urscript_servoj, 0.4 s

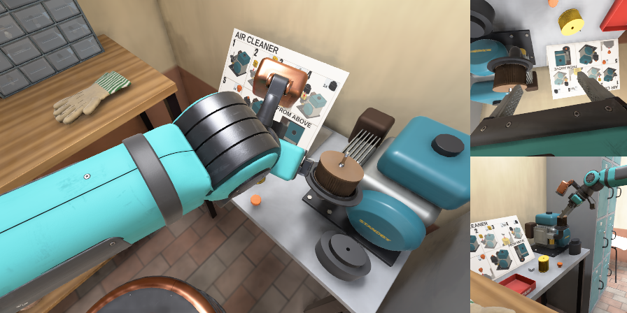R joints 18 -19 117 19 45 -29, 581 -113 1016, 65 3 -76, -4 100 1, 106. Camera 336 -225 1363, 44 40 -80, 59 -81 -8
servoj([0.3088, -0.3399, 2.0450, 0.3263, 0.7906, -0.4999])
rq_move(9)

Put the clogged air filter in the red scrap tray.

servoj([0.4673, -0.3153, 2.0825, 0.5108, 0.5436, -0.6504])
